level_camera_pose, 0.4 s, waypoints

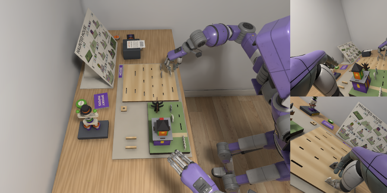R 156 813 856, -5 100 0, -100 -5 -1, 14, tips 15 32 124, 23 61 126, 6 61 126, -10 40 66. L 141 657 231, -10 82 57, 68 47 -56, 96, tips 15 12 123, 21 -106 124, 4 -106 125, -13 -107 122. Base. Camera 887, 0 78 62, 100 0 0
R539703464495600500400495499014t500500500i500500500m500500500r500500500 L535664308490582557568547444096t500500500i500500500m500500500r500500500 B500500500

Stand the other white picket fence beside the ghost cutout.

R539705467494600501400494499014t500501500
